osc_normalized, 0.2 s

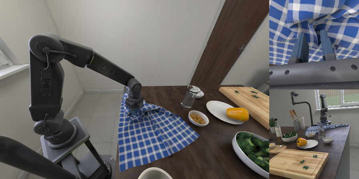R 350 -189 63, 0 0 -100, 100 -1 0, 26. Camera 83 -440 492, 59 55 -59, 69 -73 0

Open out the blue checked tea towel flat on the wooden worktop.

[-0.001, 0.000, -0.095, 0.000, 0.000, 0.000, 0.44]
